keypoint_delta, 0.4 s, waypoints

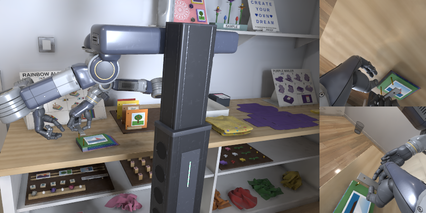R -323 478 1070, 1 100 -6, -86 -2 -52, 9, tips 17 30 107, 18 62 108, 6 45 65, -10 42 58, -22 41 52. L -408 484 1066, 86 49 14, 45 -87 21, 10, tips 15 -34 124, 23 -59 125, 7 -60 125, -10 -40 66, -21 -39 60. Base. Camera 556, 2 30 95, 100 -6 0

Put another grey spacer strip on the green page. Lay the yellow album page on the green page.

R499505499498500497513502506t499502498i501495499m500499500r500500500l500500501 L500500500502496501498504499t500500500i500500500m500499500r500500499l500501500 B500500500
